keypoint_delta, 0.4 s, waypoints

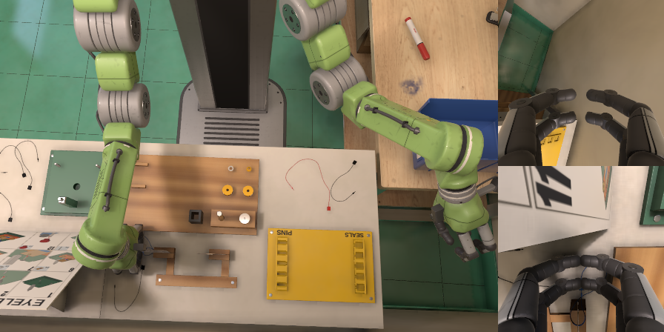R -277 978 51, -4 100 0, 3 0 100, 0, tips 18 -7 131, 18 6 131, -18 6 130, -18 -6 130. L 426 804 51, 37 73 -57, 20 -66 -72, 13, tips 18 14 131, 18 -14 131, -18 -14 131, -18 14 131. Base. Camera 976, 0 97 26, 100 0 0

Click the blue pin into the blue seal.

R501500500499499500499499500t500507495i500489493m500490494r500510494 L500500500500500500500500500t500499500i500501500m500500500r500500500 B500500500
